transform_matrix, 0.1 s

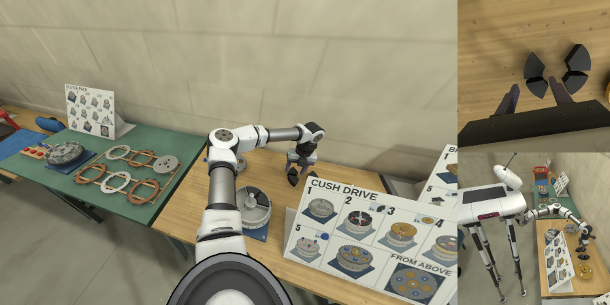R 734 -307 907, 0 1 -100, -20 -98 -1, 60. Base. Camera 253 1 1468, 73 1 -68, 1 -100 0
matrix: 0.980 -0.198 0.004 0.734 -0.198 -0.980 0.006 -0.307 0.002 -0.007 -1.000 0.907; gripper: 0.060
base: 0.000 0.000 0.000

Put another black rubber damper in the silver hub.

matrix: 0.980 -0.198 0.006 0.735 -0.198 -0.980 0.006 -0.308 0.005 -0.007 -1.000 0.890; gripper: 0.052
